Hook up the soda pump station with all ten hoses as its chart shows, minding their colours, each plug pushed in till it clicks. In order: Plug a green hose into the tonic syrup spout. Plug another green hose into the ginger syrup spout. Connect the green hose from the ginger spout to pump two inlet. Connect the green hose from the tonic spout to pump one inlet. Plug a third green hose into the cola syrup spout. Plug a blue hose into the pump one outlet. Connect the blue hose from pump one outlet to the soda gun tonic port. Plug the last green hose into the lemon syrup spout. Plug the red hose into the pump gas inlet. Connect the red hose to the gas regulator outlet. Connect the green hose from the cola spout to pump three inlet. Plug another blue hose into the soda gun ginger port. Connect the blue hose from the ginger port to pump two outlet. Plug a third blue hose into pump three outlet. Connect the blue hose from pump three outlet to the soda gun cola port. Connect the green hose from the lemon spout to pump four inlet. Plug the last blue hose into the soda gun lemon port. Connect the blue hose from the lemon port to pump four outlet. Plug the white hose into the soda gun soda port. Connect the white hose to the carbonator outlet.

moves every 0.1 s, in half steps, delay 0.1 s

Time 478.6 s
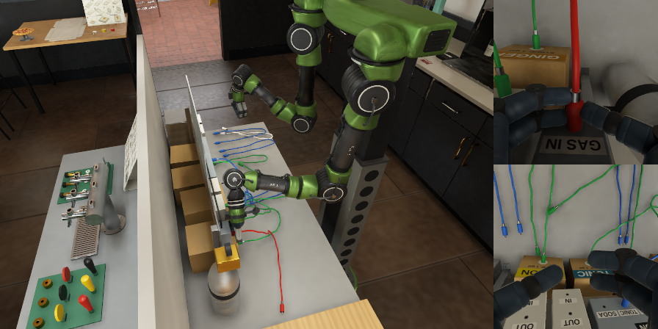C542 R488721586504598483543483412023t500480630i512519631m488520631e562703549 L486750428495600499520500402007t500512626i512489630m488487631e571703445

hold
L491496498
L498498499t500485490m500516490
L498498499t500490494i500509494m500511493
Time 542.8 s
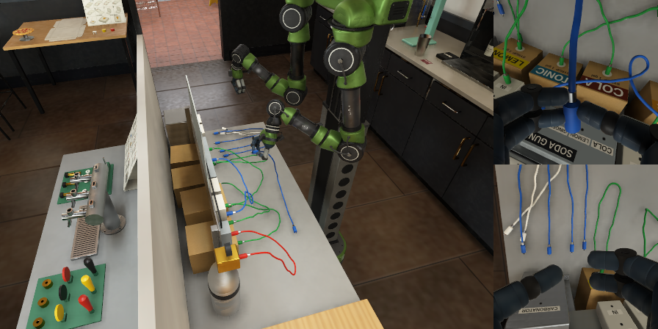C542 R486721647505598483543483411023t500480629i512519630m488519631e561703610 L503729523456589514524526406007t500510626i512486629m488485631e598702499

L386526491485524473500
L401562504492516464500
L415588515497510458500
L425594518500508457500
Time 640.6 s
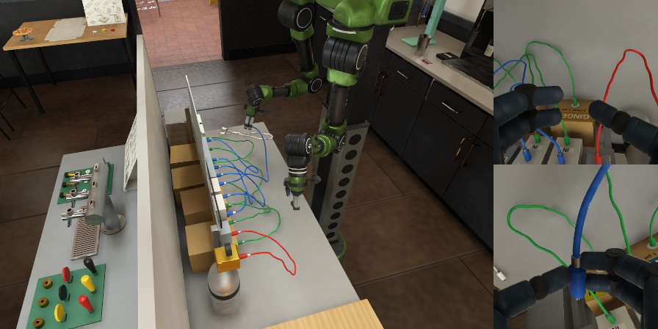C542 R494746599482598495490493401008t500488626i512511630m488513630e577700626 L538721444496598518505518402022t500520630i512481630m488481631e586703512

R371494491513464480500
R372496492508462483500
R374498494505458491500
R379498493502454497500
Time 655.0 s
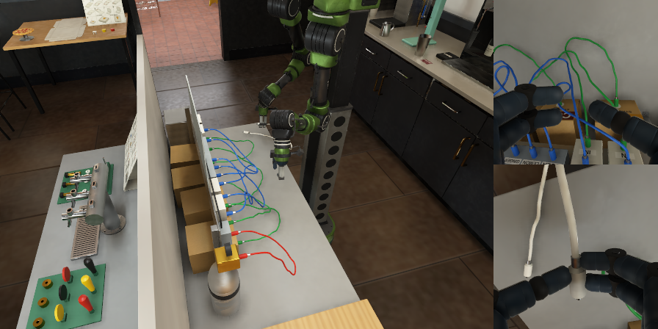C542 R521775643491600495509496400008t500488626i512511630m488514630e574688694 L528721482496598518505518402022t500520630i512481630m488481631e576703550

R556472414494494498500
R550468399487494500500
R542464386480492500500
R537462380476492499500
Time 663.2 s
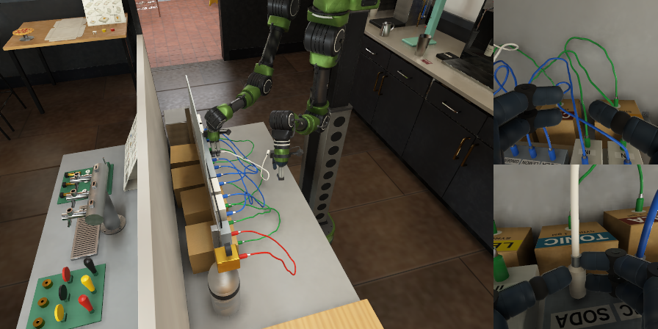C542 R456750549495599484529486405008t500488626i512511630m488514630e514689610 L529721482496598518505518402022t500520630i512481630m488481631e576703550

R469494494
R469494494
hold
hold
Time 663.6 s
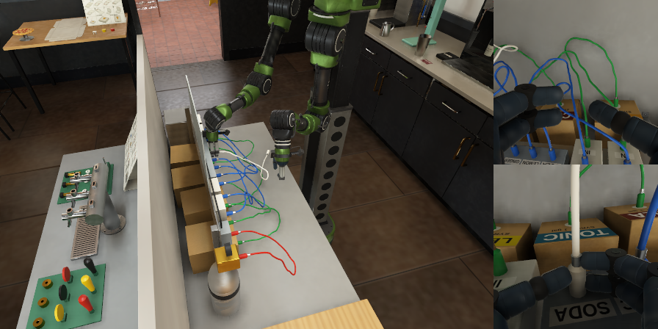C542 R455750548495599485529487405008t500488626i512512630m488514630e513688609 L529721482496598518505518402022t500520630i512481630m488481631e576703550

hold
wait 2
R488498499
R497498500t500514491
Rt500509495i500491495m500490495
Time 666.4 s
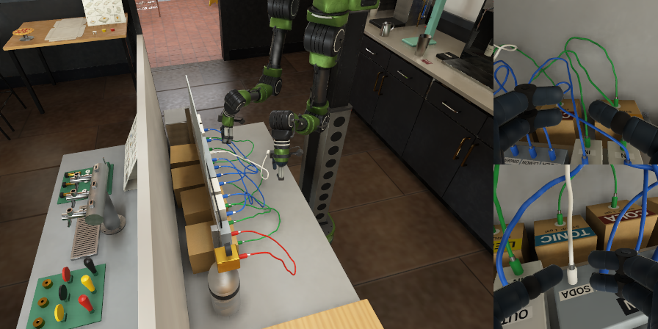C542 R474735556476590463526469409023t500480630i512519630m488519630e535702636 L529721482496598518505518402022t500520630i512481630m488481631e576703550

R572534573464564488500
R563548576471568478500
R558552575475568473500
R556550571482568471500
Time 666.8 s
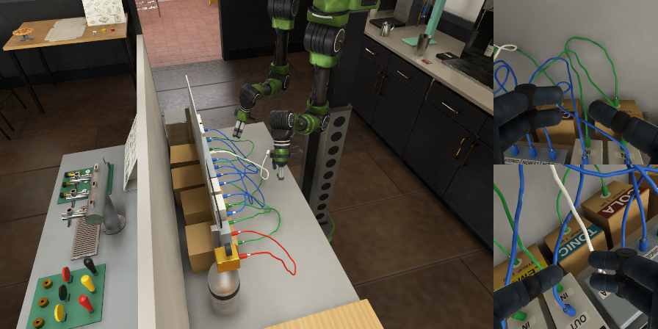C542 R486741569466583456486449415023t500480630i512519630m488519630e545703654 L528721482496598518505518402022t500520630i512481630m488481631e576703550

R558550570486568469500
R558550570491570465500
R556550571495570464500
R556550571500568464500
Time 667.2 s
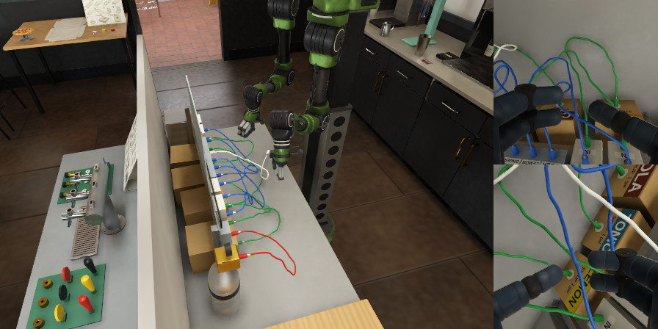C542 R496750581465587464443450435023t500480630i512519630m488519630e552702663 L528721482496598518505518402022t500520630i512481630m488481631e576703550

R558552572505568464500
R558554575511566463500
R561556578515566464500
R563558582521562463500
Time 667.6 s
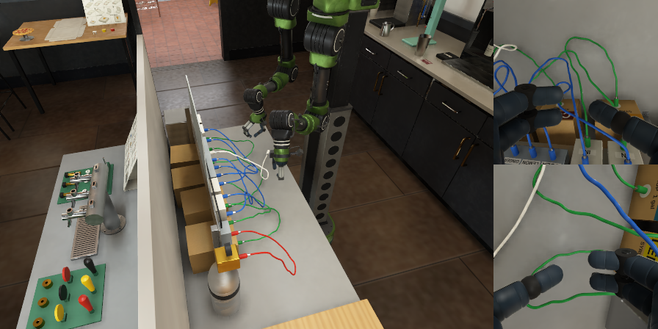C542 R506760595473595482412468465023t500480630i512519630m488519630e557701669 L528721482496598518505518402022t500520630i512481630m488481631e576703550

R565560583522560464500
R565560583522558464500
R565560583520556467500
R558554575514550475500
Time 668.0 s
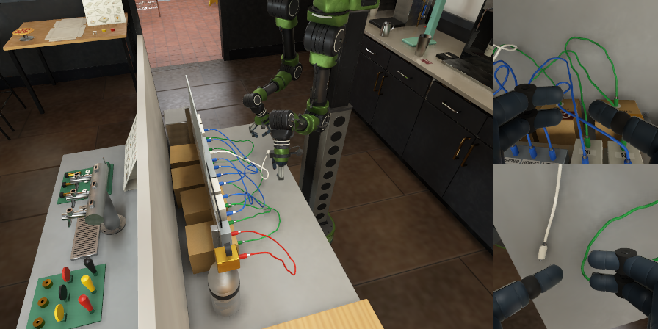C542 R518771611492600502400492498023t500480630i512519630m488519630e564699671 L528721482496598518505518402022t500520630i512481630m488481631e576703550

R550546563508544486500
R531528539502530494500
R515512519
hold
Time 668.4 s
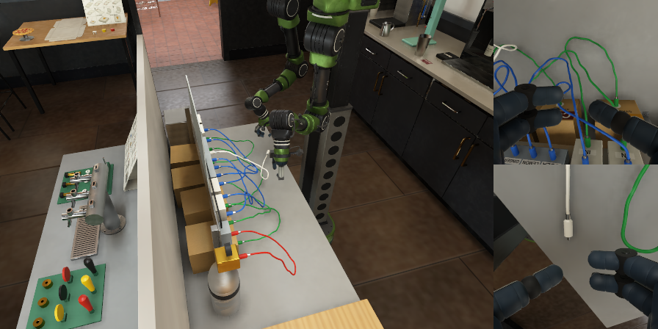C542 R525778620502600508402500522023t500480630i512519630m488519630e570697673 L528721482496598518505518402022t500520630i512481630m488481631e576703550

hold
hold
hold
R503540492500502503500
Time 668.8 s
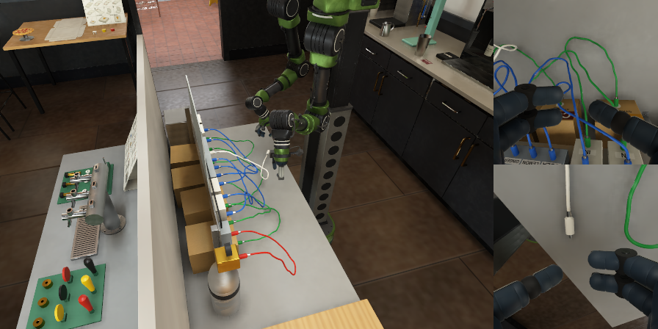C542 R526778621502600507403501523023t500480630i512519630m488519630e571697673 L528721482496598518505518402022t500520630i512481630m488481631e576703550

R507580485500506503500
R510608480502508501500
R509606482500508500500
R505574486
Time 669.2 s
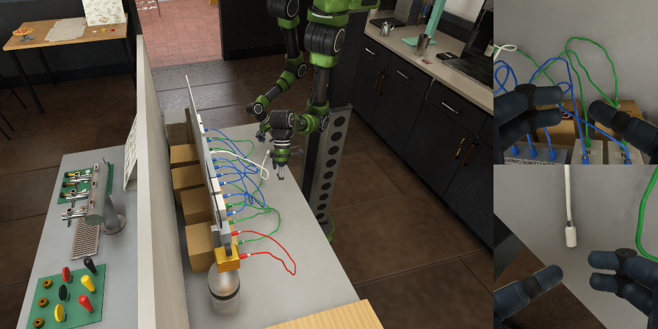C542 R527792618502600508404499527023t500480630i512519630m488519630e565699670 L528721482496598518505518402022t500520630i512481630m488481631e576703550

hold
hold
R502500501
hold
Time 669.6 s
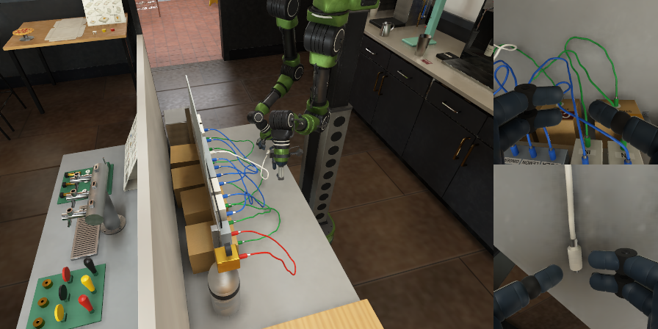C542 R527799617502600508404500528023t500480630i512519630m488519630e563700669 L528721482496598518505518402022t500520630i512481630m488481631e576703550

R502502501
R502518501500502500500
R503534502
R503542502
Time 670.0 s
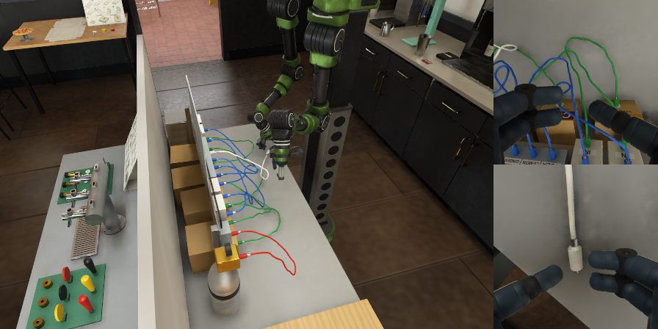C542 R527801617502600508404500529023t500480630i512519630m488519630e562700668 L528721482496598518505518402022t500520630i512481630m488481631e576703550

R503540502
R502534501
R502528501
R502518501
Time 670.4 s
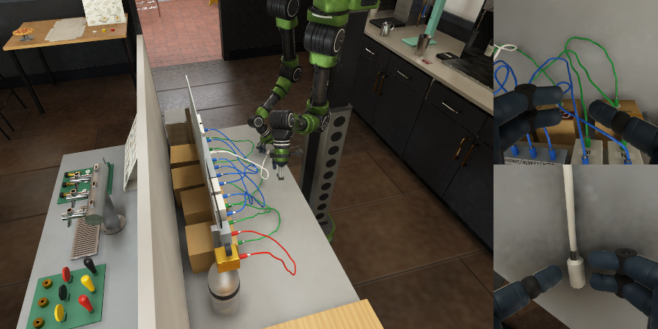C542 R528808617502600508404500529023t500480630i512519630m488519630e559701666 L528721482496598518505518402022t500520630i512481630m488481631e576703550

hold
hold
Rt500504501i500495500m500495500
hold
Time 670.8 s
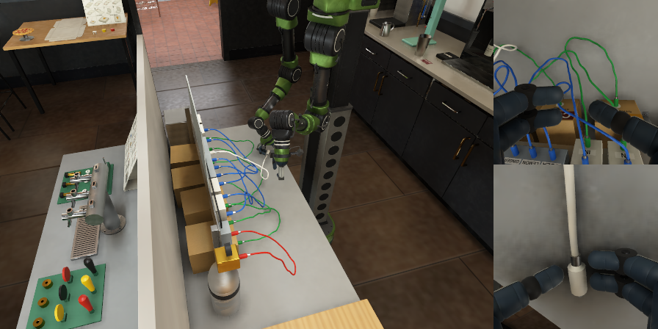C542 R528809617502600507404500529022t500481629i512519630m488519630e559701666 L528721482496598518505518402022t500520630i512481630m488481631e576703550

hold
Rt500504501i500495500m500495500
Rt500499501m500500501
Ri500495500m500501500
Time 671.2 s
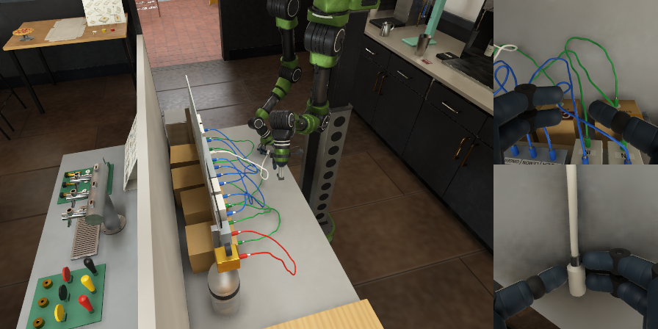C542 R528809617502600507404500529013t500485628i512514630m488515631e559701666 L528721482496598518505518402022t500520630i512481630m488481631e576703550

Rt500503499i500498499m500497498
Rt500511494i500494496m500491495
Rt500517489i500489493m500486492
Rt500517488i500487492m500485492
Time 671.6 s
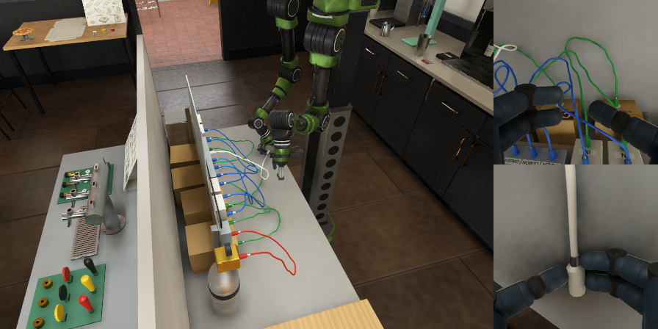C542 R528809617502600508404500529009t500487627i512512629m488514630e559701666 L528721482496598518505518402022t500520630i512481630m488481631e576703550

hold
Rt500515490i500487493
hold
hold
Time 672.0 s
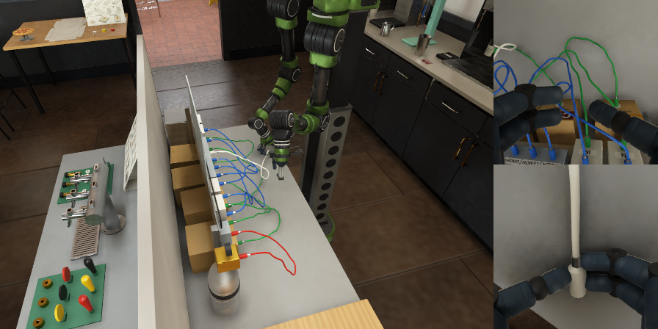C542 R528809617502600508404500529008t500488626i512512629m488514630e559701665 L528721482496598518505518402022t500520630i512481630m488481631e576703550

R502490501
R500480500
R500466500
R499454502500494500500
R495426504500480500500
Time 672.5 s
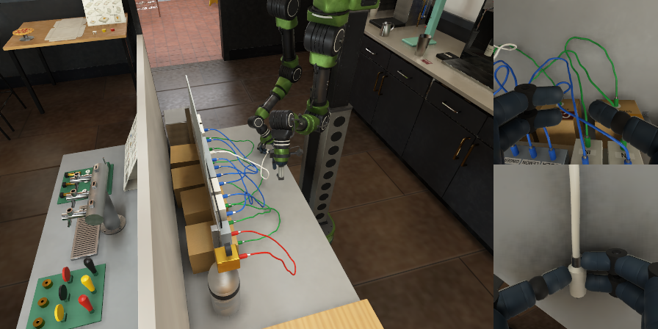C542 R527805617502600508404500529008t500488626i512512629m488514630e561700668 L528721482496598518505518402022t500520630i512481630m488481631e576703550

R488398503500466500500
R485380503500456500500
R484372505498454503500
R485372506491458511500
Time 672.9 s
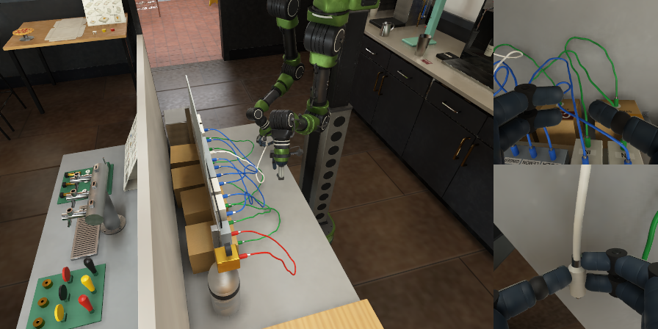C542 R525787618500600507400499508008t500488626i512512629m488514630e565699672 L528721482496598518505518402022t500520630i512481630m488481631e576703550

R487372507483462522500
R488372509478466531500
R487372510476464534500
R479374511476460537500
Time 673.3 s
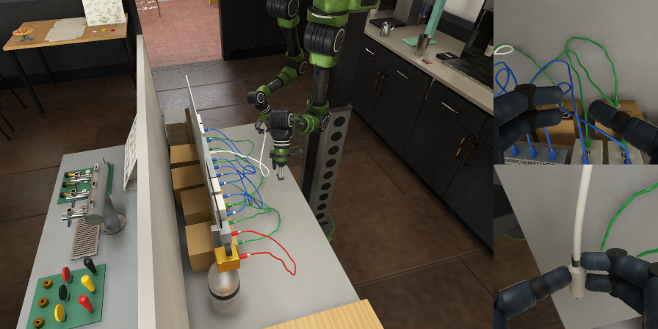C542 R522764619486599495402485486008t500488626i512512629m488514630e573693682 L528721482496598518505518402022t500520630i512481630m488481631e576703550

R468380516479452540500
R456400521490444543500
R443424524504438544500
R432450529519436540500
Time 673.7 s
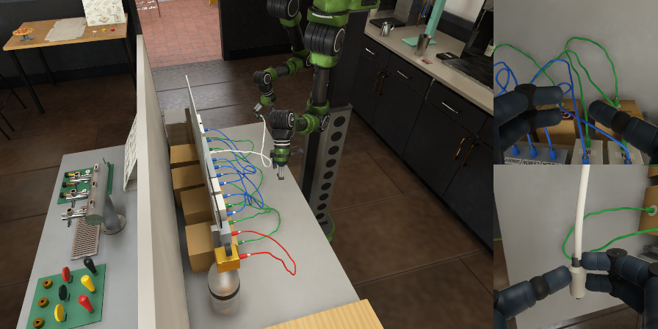C542 R515744621467592477417460461008t500488626i512512630m488514630e581688687 L528721482496598518505518402022t500520630i512481630m488481631e576703550

R424470533530436536500
R414484537538438529500
R405494541544440521500
R393498544549442512500
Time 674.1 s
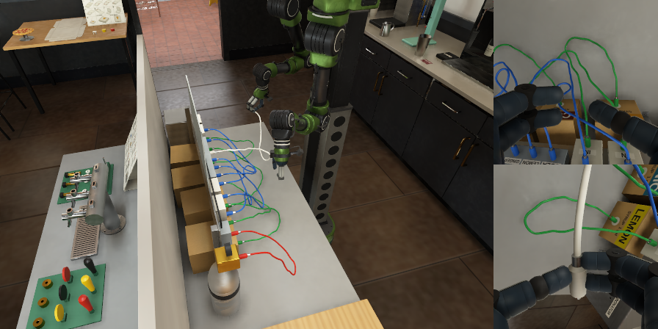C542 R501739627458588477449456426008t500488626i512512630m488514630e580691681 L528721482496598518505518402022t500520630i512481630m488481631e576703550

R386500546550448501500
R379498548547456488500
R377498552541464479500
R376498553534470473500
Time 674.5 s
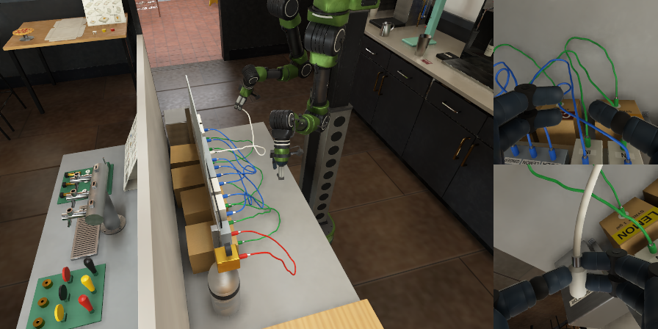C542 R481738635464593490476480405008t500489626i512512630m488514630e568699664 L528721482496598518505518402022t500520630i512481630m488481631e576703550

R376502553524474468500
R379514553517478465500
R385532551510476465500
R408562540507466475500
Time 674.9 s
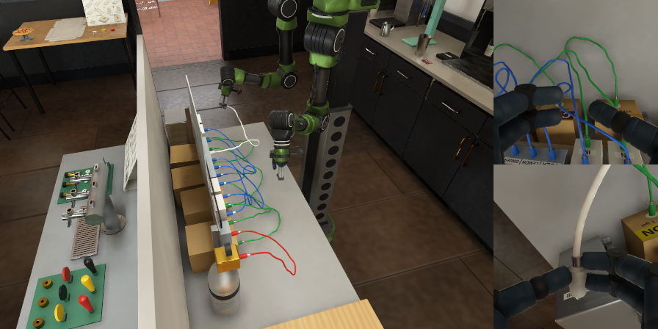C542 R459740644485599499490497401008t500489626i512512630m488514630e544703651 L528721482496598518505518402022t500520630i512481630m488481631e576703550

R432590529504456488500
R457614517502450497500
R468618508500452500500
R466596502499464502500
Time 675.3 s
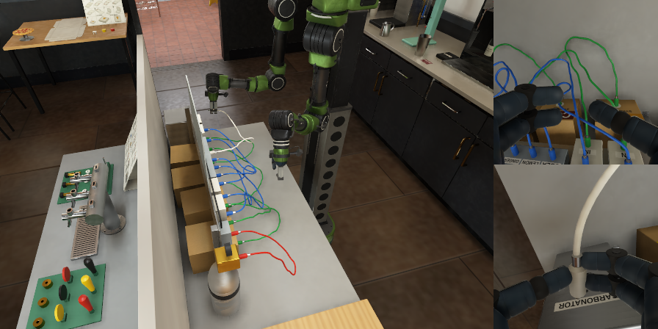C542 R447757648494600499516500401008t500489626i512512630m488514630e538703649 L528721482496598518505518402022t500520630i512481630m488481631e576703550

R458566495500478503500
R456538491500490503500
R462520491
R476508495499498502500
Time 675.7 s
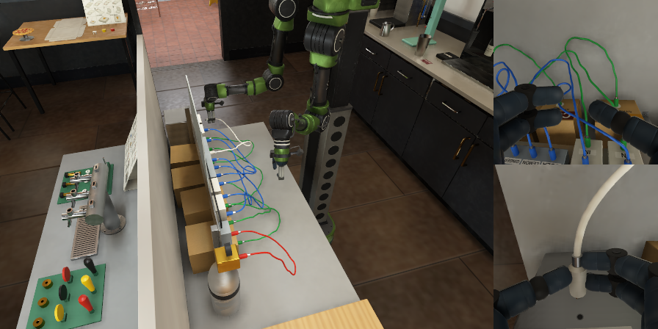C542 R440768647494600498529500404008t500489626i512512630m488514630e532703648 L528721482496598518505518402022t500520630i512481630m488481631e576703550

hold
R500498500
hold
hold
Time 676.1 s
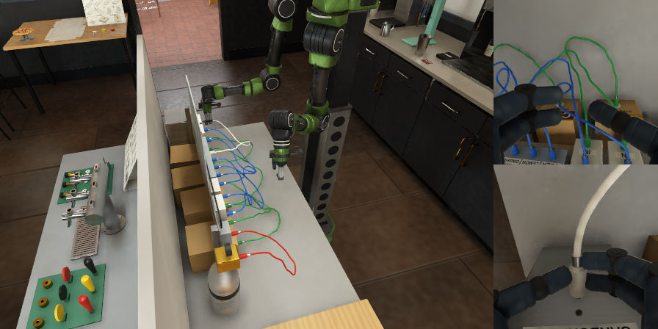C542 R438769647494600498529500404008t500489626i512512630m488514630e531703648 L528721482496598518505518402022t500520630i512481630m488481631e576703550

hold
hold
R493500500500498500500
R487498497
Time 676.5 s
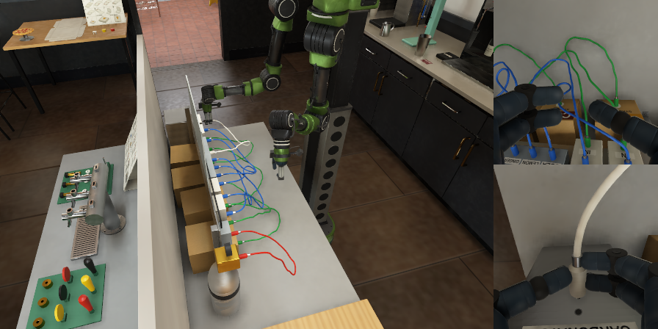C542 R438769647494600498529500404008t500489626i512512630m488514630e530702648 L528721482496598518505518402022t500520630i512481630m488481631e576703550

R482498497501496498500
R482498497
R486500499
R488498499
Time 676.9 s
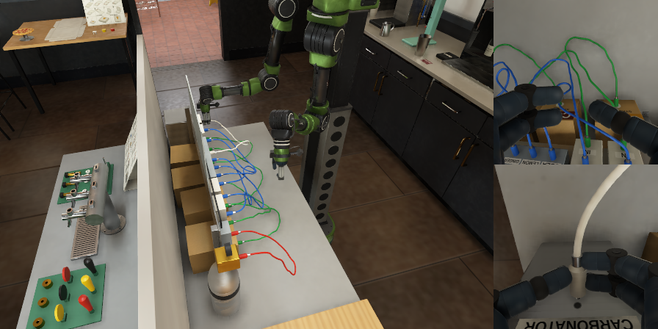C542 R434769646495600498531500405008t500489626i512512630m488514630e527702647 L528721482496598518505518402022t500520630i512481630m488481631e576703550

R488498499
R487498497
hold
hold
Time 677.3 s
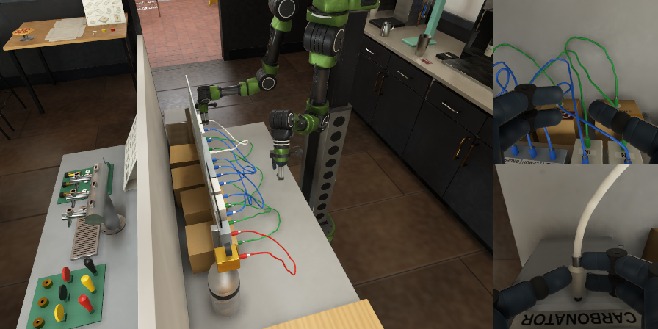C542 R432769646495600498531500405008t500489626i512512630m488514630e525701647 L528721482496598518505518402022t500520630i512481630m488481631e576703550

hold
hold
R488498499
R481496495
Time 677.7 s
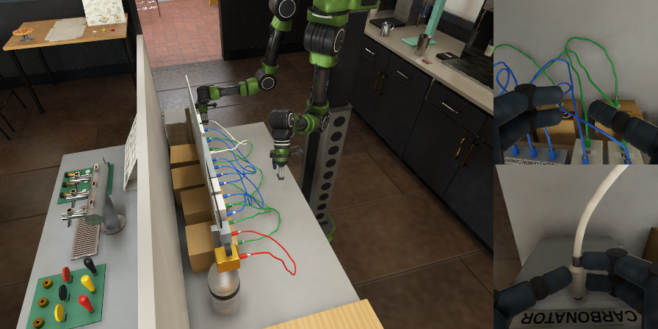C542 R432769646495600498531500405008t500489626i512512630m488514630e524701647 L528721482496598518505518402022t500520630i512481630m488481631e576703550

R472496494
R470494492
R470494492
R478496496
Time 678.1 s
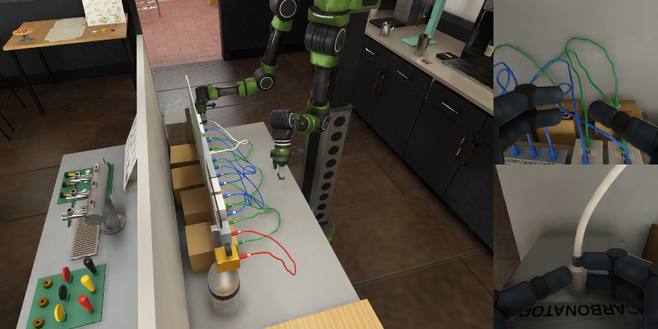C542 R430769645495600498531500405008t500489626i512512630m488514630e521701646 L529721482496598518505518402022t500520630i512481630m488481631e576703550

hold
hold
R488498499
R497498500t500514491
Rt500509495i500491495m500489494
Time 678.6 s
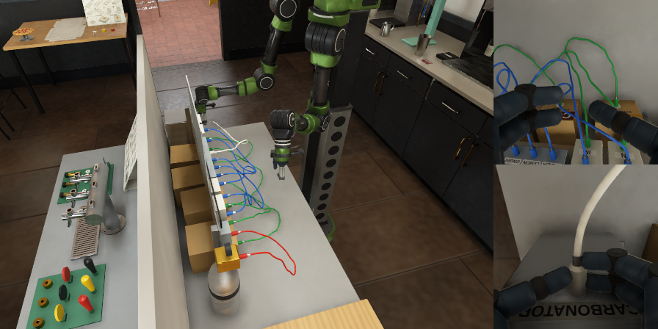C542 R430769645495600498531500405007t500489626i512512630m488514630e521701646 L529721482496598518505518402022t500520630i512481630m488481631e576703550

R497498500t500499501i500500499m500498498
Rt500492504i500506501m500504500
Rt500491504i500507501m500505500
R498500499t500491504i500506501m500505500
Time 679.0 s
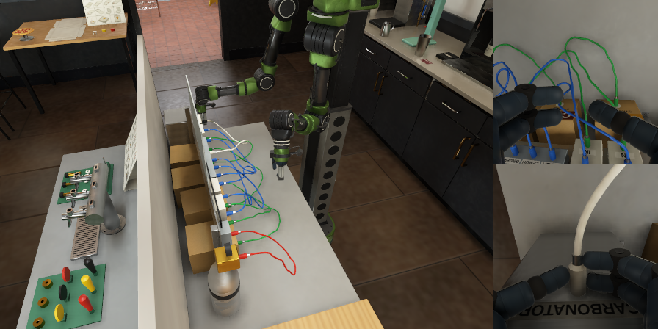C542 R430769645494600498531500405015t500484628i512516630m488516631e522701646 L528721482496598518505518402022t500520630i512481630m488481631e576703550

Rt500496501i500504500m500503500
Rt500499500i500501500m500501500
Rt500501499
Ri500499500
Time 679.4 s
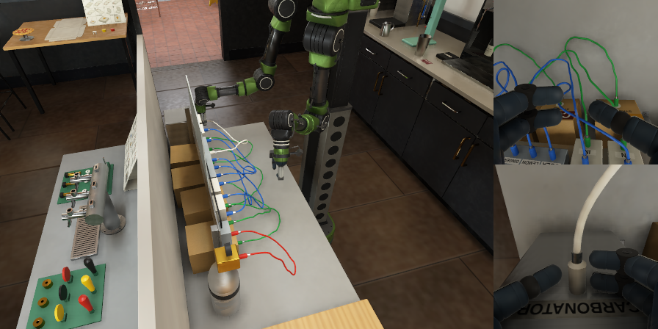C542 R429769645495600498531500405024t500479630i512520631m488520631e522701646 L528721482496598518505518402022t500520630i512481630m488481631e576703550

hold
hold
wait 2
R502496501
R502480501
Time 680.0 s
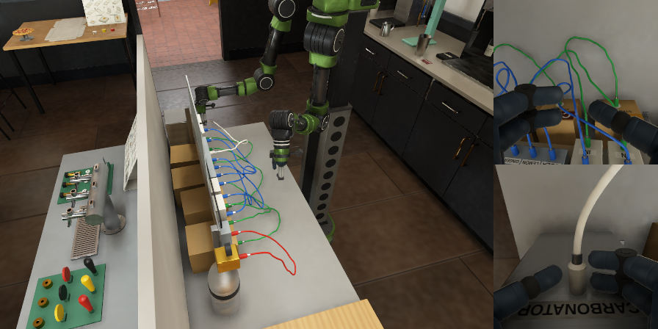C542 R430769645495600498531500405023t500479629i512519631m488520631e522701646 L528721482496598518505518402022t500520630i512481630m488481631e576703550

R506462502
R532446507
R563438516
R587428522498498499500
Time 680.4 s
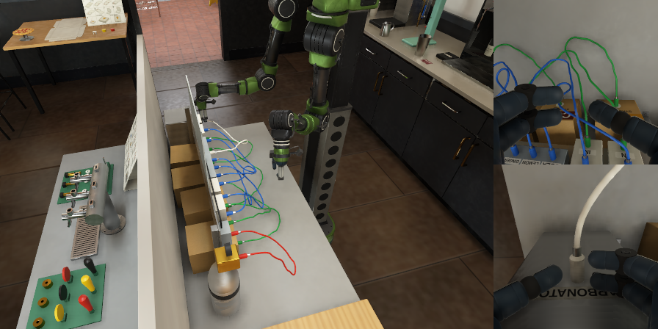C542 R434761646494600498531500405023t500479629i512519631m488520631e528702647 L528721482496598518505518402022t500520630i512481630m488481631e576703550

R594418525494494498500
R593412534492492497500
R587410544491492495500
R581418562492492494500
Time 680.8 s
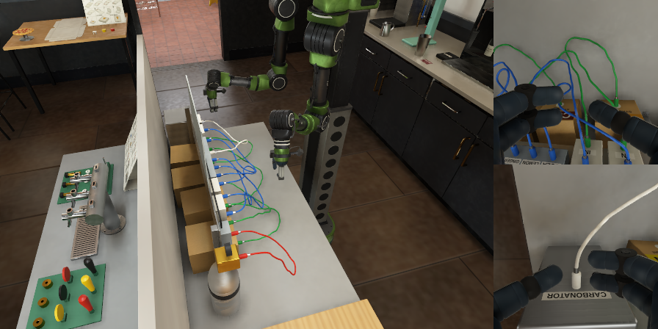C542 R448747651495600495534497406023t500479629i512519631m488520631e540703650 L528721482496598518505518402022t500520630i512481630m488481631e576703550

R576426579490492493500
R572434591490492493500
R570436596492492494500
R570438596492492494500
